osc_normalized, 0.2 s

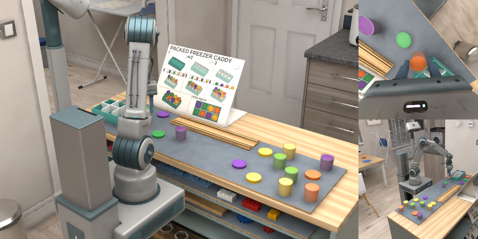R 389 260 107, 0 -1 -100, -75 66 -1, 47. Base. Camera -840 -948 910, 69 57 -44, 63 -78 -2

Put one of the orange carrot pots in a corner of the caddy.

[0.134, 0.206, 0.093, 0.000, 0.000, 0.000, 0.38, 0.000, 0.000, 0.000]
